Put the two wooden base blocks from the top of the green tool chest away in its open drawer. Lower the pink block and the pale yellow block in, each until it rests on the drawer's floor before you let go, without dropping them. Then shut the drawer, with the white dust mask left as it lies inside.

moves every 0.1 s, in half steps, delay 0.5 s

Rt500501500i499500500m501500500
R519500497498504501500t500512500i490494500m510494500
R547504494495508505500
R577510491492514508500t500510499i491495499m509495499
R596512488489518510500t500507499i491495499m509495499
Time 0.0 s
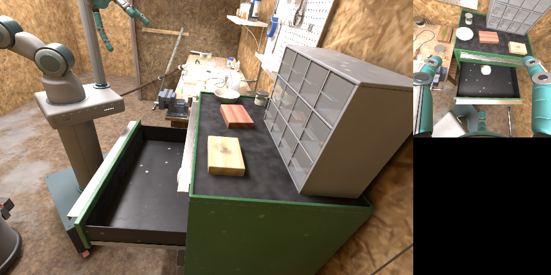C534 R430524453569571487465517408184t500394679i591553679m409553679e278503456

R605516486487520511500t500506500i490494500m510494500
R607518484487520509500t500506500i491495500m509495500
R607522484487518509500t500506500i496497500m505497500
R603526485487518509500t500507500i497498500m503498500
R601530485488518507500t500500501i494496501m506496501
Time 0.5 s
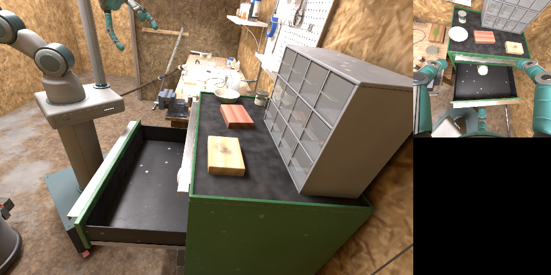C534 R442525451564574478457511410164t500408679i579546679m421546679e288494458

R601532487486518507500t500510501i480489500m519489500
R599534486486516507500t500501500i497498500m503498500
R596536488488516507500t500501499i506504499m494504499
R592536487488516505500t500498499
R588538488488516505500
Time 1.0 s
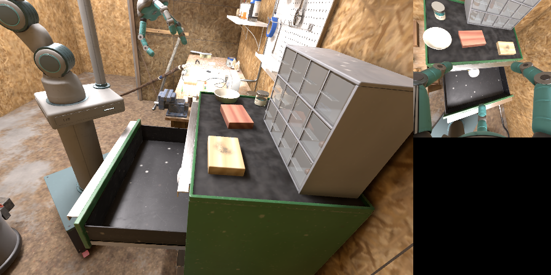C534 R473532446549576458440494420140t500418679i568539679m432539679e331477468

R584538489488514505500
R582540488488512505500
R578540487488512505500
R575542489490514506500e603570516
R573540490491512504500e597584515
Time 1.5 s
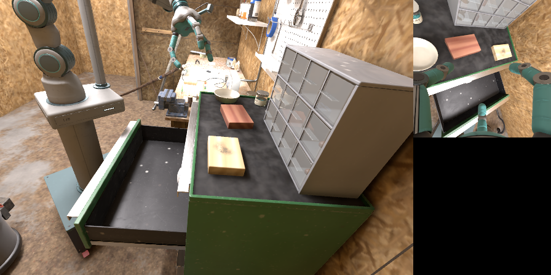C534 R496541443536575444430482431137t500421679i567539679m433539679e360479474

R568540491491510504500e592590513
R562536491491510504500e582588511
R551530493491508504500e568582509
R543526495493506502500e558578509
R541524494494506500500e554582506
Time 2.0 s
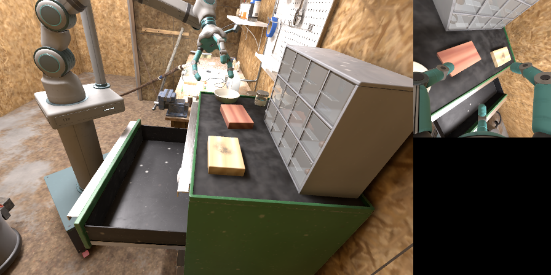C534 R519554439522570432422470444138t500421679i568540679m432540678e396497480

R536524495495506503500e552580505
R532522496495506503500e550578507
R524514496e534560505
R511508497
hold
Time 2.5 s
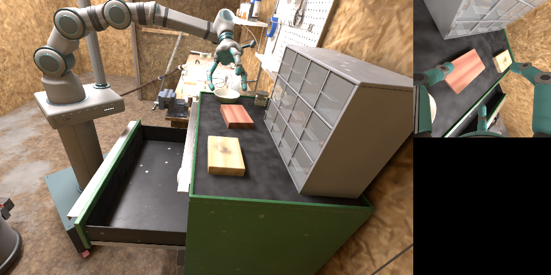C534 R531561437514567427420464452138t500421679i568540679m432540678e412516482

hold
hold
R503514480t500506500i497498500m503498500
R509530459t500510501i491494501m509494501
R510544447t500505501i496498501m504498501
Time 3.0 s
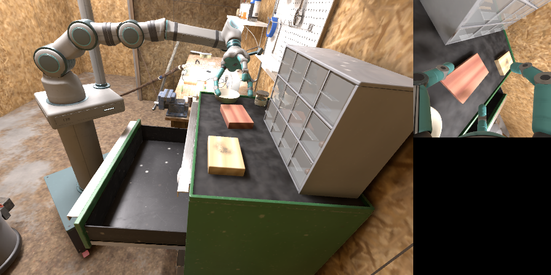C534 R537565436510565425418462456138t500421679i568540679m432540678e423533483

R509546449t500507500i491495500m509495500
R507546458t500497500i502501500m498501500
R505544474
R503538488
R500530494
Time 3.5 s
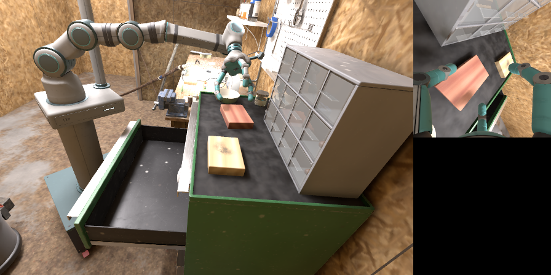C534 R539570431510565425419462456125t500428679i563536679m437536679e423534481

R499516498
R501504498
hold
hold
Rt500506500i496498500m505497500
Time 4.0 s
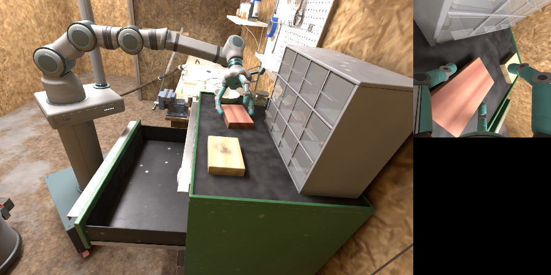C534 R540582422510565424419462456128t500426679i564537679m436537679e424538477

Rt500512500i490494500m510494500
hold
Rt500511500i490494500m499501500
Rt500498499i490494499
Rt500504499i493496499m509494499
Rt500516497i481489495m527483495
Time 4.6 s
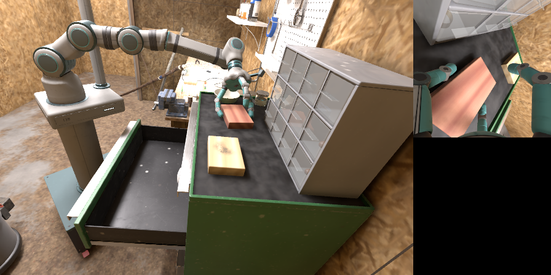C534 R540583422510565425419462456126t500427679i564537679m437536679e424538477

Rt500530493i470483489m540476489
R500496500t500533492i471483488m539474488
R498482501t500539489i478487490m537467485
R496466501i491495497m530461486
R489452501t500533492i501501503m524460489
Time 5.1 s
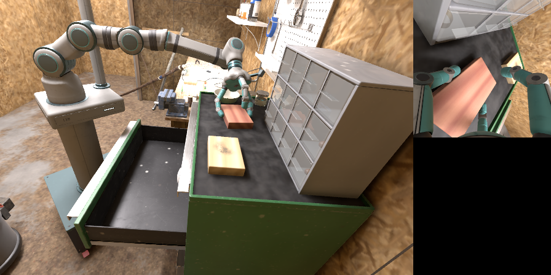C534 R540583422510565425419462456105t500435679i547527678m441535679e424538477

R484446500t500527494i509505506m518461491
R484450500t500524495i511507506m513463493
R485460500t500522496i510506505m511465495
R491480502
R498492501t500527494i498499498m524466491
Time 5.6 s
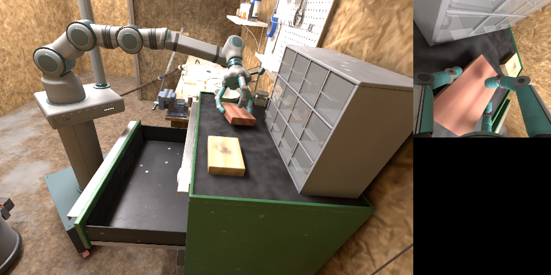C534 R539579422511565424419462456072t500440678i514508666m455543678e423535477

Rt500534491i490494494m533465487
Rt500537490i487492493m537463485
Rt500535490i491495495m537462484
R498498499t500534491i498499499m535462485
Rt501531492i504502503m531462487
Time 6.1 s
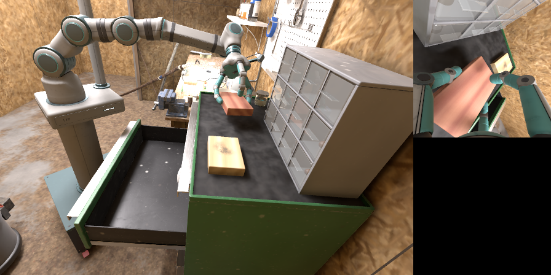C534 R536569422511565425419462456086t500438679i526515674m445537679e420530477

Rt501529493i507504504m527463489
R500498500500498500500t501527494i507504504m525464490
R491496504500492500500t501526494m524465491
R482496506500486500500t501526494e457442499
R475496508500484500500t501528493i499499499m526464490e449428497
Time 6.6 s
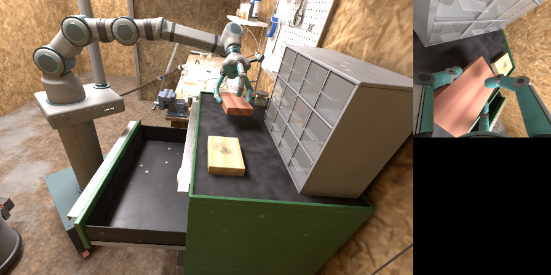C534 R536569422510565424419462456075t500440679i515508667m446538679e420530477

R471498509500482500500t501529493i497498498m528463489e443428498
R468498512500478500500t501530493i496498498e435432496
R466498512502476501500t501530493i498499499
R462498511502474501500t501530493
R460496512502474501500t501529493i501500500m527463489
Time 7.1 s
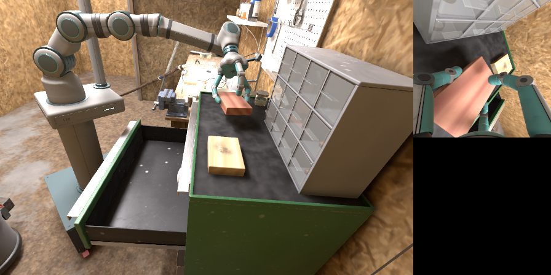C534 R534569423515564425421462452082t500439679i522513672m445538679e416523477

R459498514502472501500t501528493i501501501m526463490
R457498514502470501500
R453498515500468500500
R450496516499466502500
R450496518501466502500
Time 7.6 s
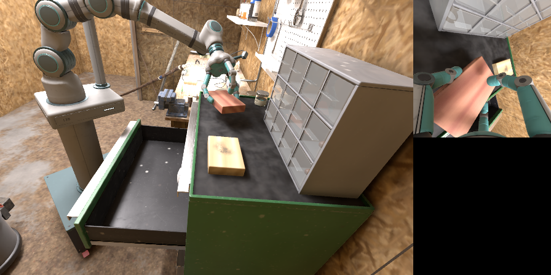C534 R526569426530564429433462436080t500439679i519511670m445538679e398506475

R450496518502464501500
R448498516502464501500t501529493m526463489
R448498516502464501500
R448498517500464500500
R446500517499464502500
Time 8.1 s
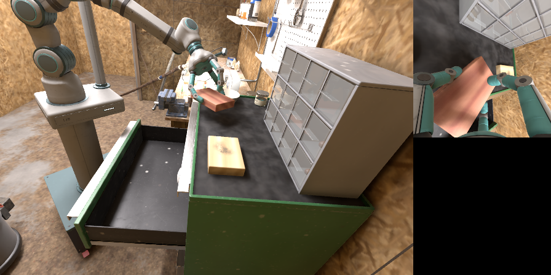C534 R515569430549564441455461420081t500439679i520512671m444537679e375495472

R448498517501464502500t501529493i499499499m528463489
R450496516501464502500t501530493m529463489
R452498517502466501500
R462498513500476500500
R471498509499484502500
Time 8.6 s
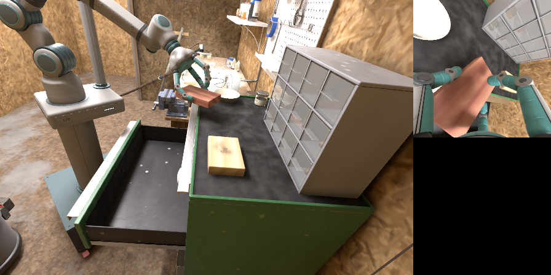C534 R500569436568564464488461409081t500439679i520512671m443536679e347489470

R477500509501488502500
R477500509501488502500
R475498508499488502500
R464506513499488502500
R438520523499490502500
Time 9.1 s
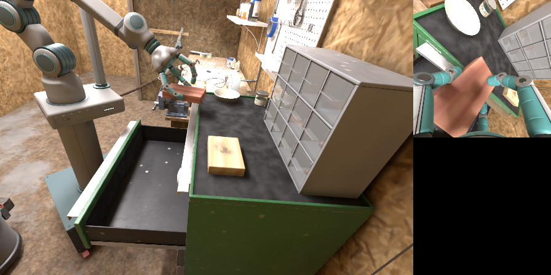C534 R487569441575564485514461409080t500439679i519511670m443536679e335482470

R434546524500492500500
R455578515502494501500
R475602508
R487608503e563508496
R493606502
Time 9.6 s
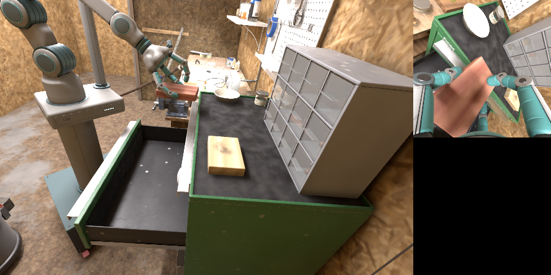C534 R479570444576564494525462411080t500439679i519511670m443536679e329476471

R495606503
R498606501
R500606500
R500606500
R498606499
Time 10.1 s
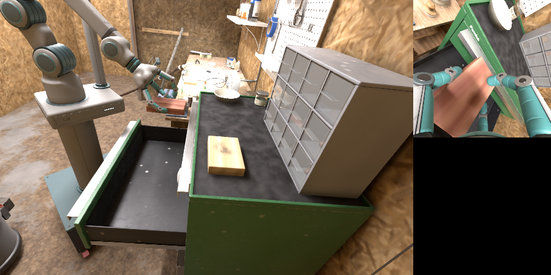C534 R469591447577564497528462412080t500439679i519511670m443536679e335477470

R498606501
R499608502
R500606500
R500602500
R499588502
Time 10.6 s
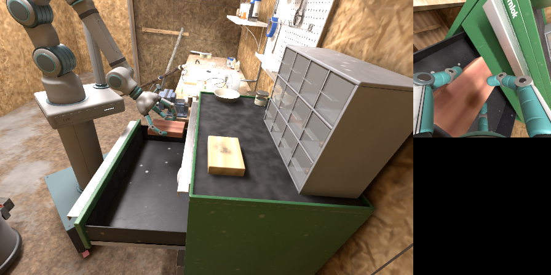C534 R469620447576564497528462412080t500439679i519511670m443536679e363483469

R499566502
R500544500
R500530500
R500516500
R499508502499500502500
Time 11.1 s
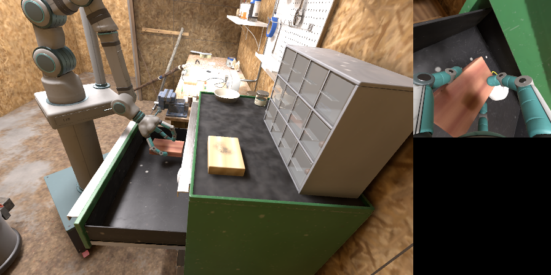C534 R469652447576564497528462412080t500439679i519511670m443536679e394505467

hold
hold
R498508499t501522495m526473493
Rt500507499m508491499
Rt500499500i501501500m499500500
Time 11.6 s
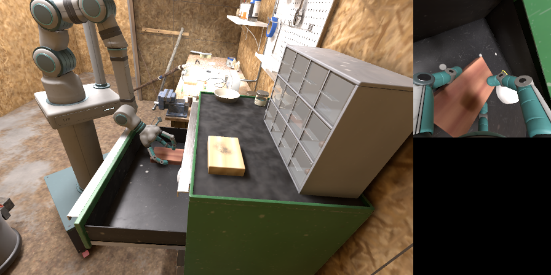C534 R469661447577564497528462412080t500440679i519511670m443537679e399511467

Rt500497500i503502500m497501500
Rt500495500i505503501m495501501
Rt500483500i529517507m483505500
Rt500484500i537521508m483505499
Rt500494500i533519506m490502499
Rt500499500i519511502m492499499
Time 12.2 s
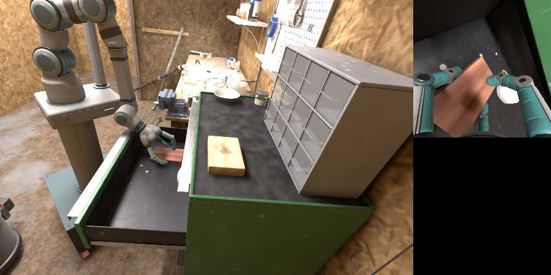C534 R469661447576565497528462412083t500438679i520511670m443539679e399511467

Ri509505501m493498499
Rt500501500
Ri502501500m501495500
Rm502495500
Rt500501500m503495500
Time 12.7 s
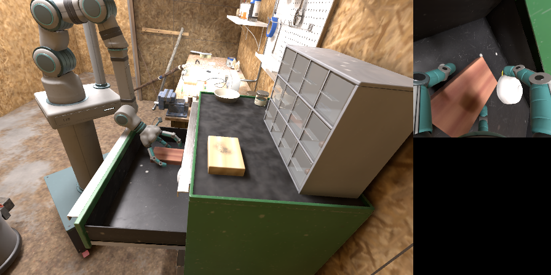C534 R469661447576564497528462412130t500425679i559534679m431544679e399511467

R498504501500500500500m503495500
Ri498499500m501497500
R498498499t500503500i495497500m503496500
R499480496t500500501i498499500m501498500
R500456494500502500500t500496500i504502500m498501500
R499430496t500493500i508505500m495503500
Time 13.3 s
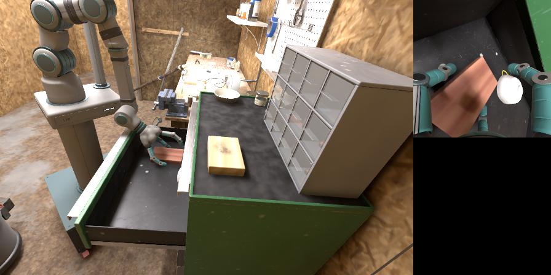C534 R469661447576564497528462412129t500426679i563537679m434540679e399511467

R501410498i507504500
R502398501
R502394501
R500394500
R500394500
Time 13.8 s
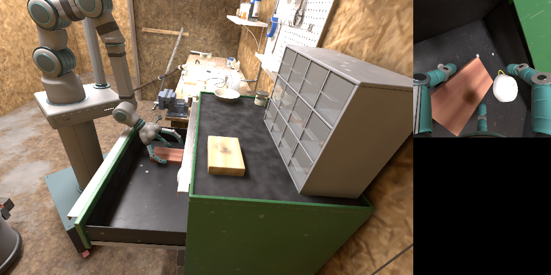C534 R469655446576565496528462412129t500425679i563536679m435538679e396507467

R500392500
R502392501
R502392501
R502392499
R503392497
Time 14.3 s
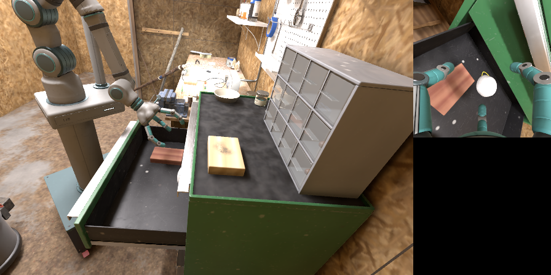C534 R469624446576564496528462412138t500421679i568539679m431540679e367485469

R503392495
R506396491500502500500
R512398487500504500500e441508505
R521404474500506500500e467506506
R531414460500508500500e497502505
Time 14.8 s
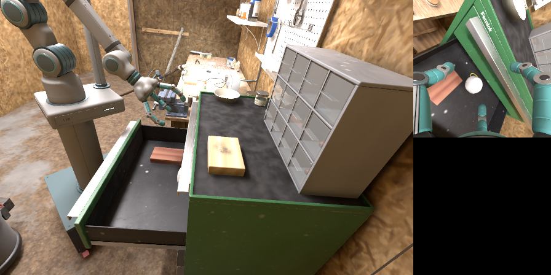C534 R469598446577564496528462412138t500421679i568539679m431540679e343479470

R546446442500512500500e535498501
R556476426500518500500
R550496434500520500500
R535500451498520499500
R529500460499520498500
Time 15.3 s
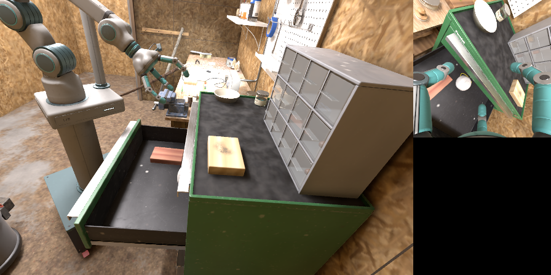C534 R473569441576564493524462411138t500421679i568539679m431540679e326479472

R528500462499522498500
R529500460499526498500
R531498459499532498500
R534500457501534498500
R534500455501536498500
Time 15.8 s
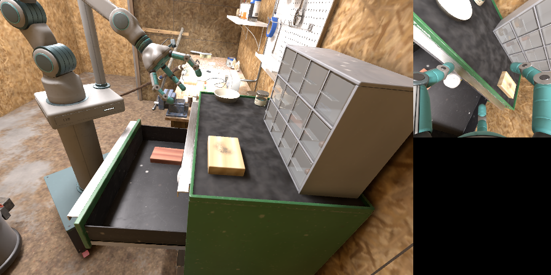C534 R484566426574565481510462408138t500421679i568539679m431540679e337479471

R535502453499536498500
R537500454499536498500
R537500454498536499500
R537500454498536499500
R537500454498536499500
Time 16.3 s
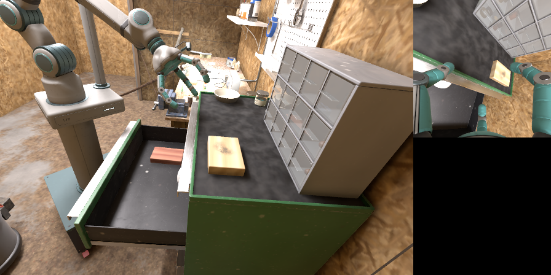C534 R494566412564565459481462409138t500421679i568539679m431540679e348488469

R537500454498536499500
R537500454498534499500
R537500454498534499500
R535498453498534499500
R535500453498534499500
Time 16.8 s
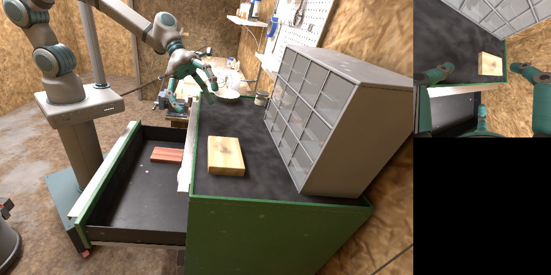C534 R503565399547564439451462422138t500421679i568539679m431540679e368494466

R534500457498530499500e578562485
R530500462498528499500e569570487
R526498465499526498500e566570486
R525498469498522499500e561564487
R522498473498520499500e557558486
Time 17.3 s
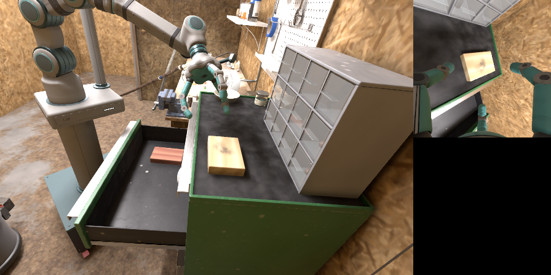C534 R511565387527564428431461439138t500421679i568539679m431540679e386501463

R519500474498518499500e555554485
R518498478498516499500
R515498481498512499500
R509500490500508500500
hold
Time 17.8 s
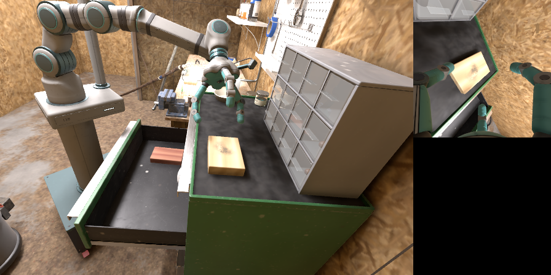C534 R519565376507564423417461460138t500421679i568539679m431540679e409521459

hold
hold
hold
R501514480t500505500i498499500m502499500
R500530459t500510500i492495500m508495500
